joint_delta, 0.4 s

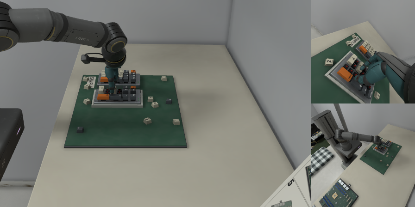R joints 35 42 67 98 -11 49 -62, 453 198 51, 0 -8 -100, 4 100 -8, 12, tips 13 22 105, 13 56 105, 5 37 62. Torso joints 425. Base. Camera 520 -911 607, 5 87 -48, 100 -4 3

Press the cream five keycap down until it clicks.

R509495507500505508498501t500500500i500503501m500500499 T499 B500500500
